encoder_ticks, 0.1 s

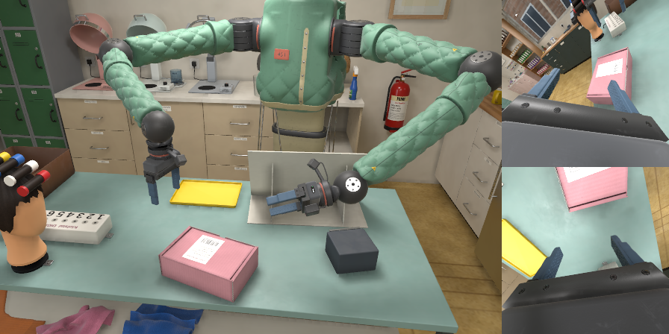R joints 87 42 -101 93 86 -77 -30, 843 -228 1084, 0 -1 -100, 99 -15 0, 90. L joints 89 45 -119 94 39 23 -10, 870 108 1115, 37 -90 -23, -65 -7 -76, 90. Torso joints 896. Base. Camera 1652 297 1638, -85 -27 -45, -30 95 0
3037,2531,897,3103,3029,1174,1702,90,3060,2561,694,3119,2487,2312,1937,90,896,0,0,2048

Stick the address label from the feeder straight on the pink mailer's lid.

done
